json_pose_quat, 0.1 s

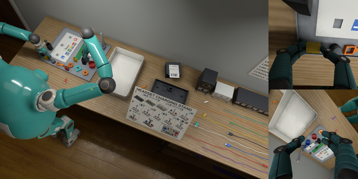R 420 -239 349, 0 -2 -100, -82 58 -1, 46, tips 0 -32 145, 12 31 146, -12 31 146. L 364 234 32, 1 0 -100, 15 -99 0, 35, tips 0 26 145, 12 -26 146, -12 -26 146. Base. Camera -106 -793 1492, 38 17 -91, 52 -85 6
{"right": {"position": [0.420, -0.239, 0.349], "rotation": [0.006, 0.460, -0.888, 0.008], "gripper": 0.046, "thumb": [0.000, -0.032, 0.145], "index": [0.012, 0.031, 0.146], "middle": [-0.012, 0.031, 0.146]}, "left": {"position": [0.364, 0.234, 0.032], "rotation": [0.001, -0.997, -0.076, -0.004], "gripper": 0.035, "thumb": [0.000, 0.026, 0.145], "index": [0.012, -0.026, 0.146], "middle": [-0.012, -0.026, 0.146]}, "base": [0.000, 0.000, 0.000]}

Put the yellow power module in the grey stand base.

{"right": {"gripper": 0.050, "thumb": [0.000, -0.035, 0.146], "index": [0.012, 0.033, 0.147], "middle": [-0.012, 0.033, 0.147]}, "left": {"position": [0.369, 0.234, 0.053], "rotation": [0.001, -0.993, -0.119, -0.004], "gripper": 0.020, "thumb": [0.000, 0.014, 0.141], "index": [0.012, -0.016, 0.144], "middle": [-0.012, -0.016, 0.144]}}
